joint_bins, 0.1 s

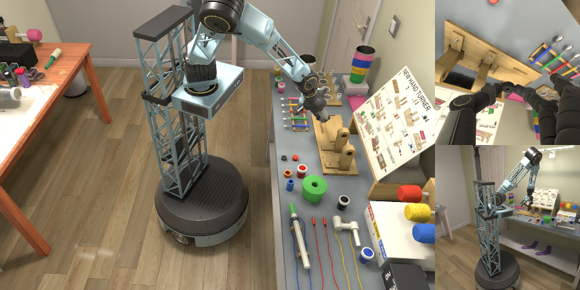R joints 50 38 64 133 -52 14 -92, 594 130 184, 27 39 -88, -81 59 1, 21, tips 0 -22 175, 30 94 176, 0 22 178, -30 105 172. Torso joints 531. Base. Camera 743 -1064 1132, -35 62 -70, 88 47 -3

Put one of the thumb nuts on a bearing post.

118 135 114 121 120 123 130 11 128 128 128 128 128 128 128 128 128 128 128 128 128 128 128 128
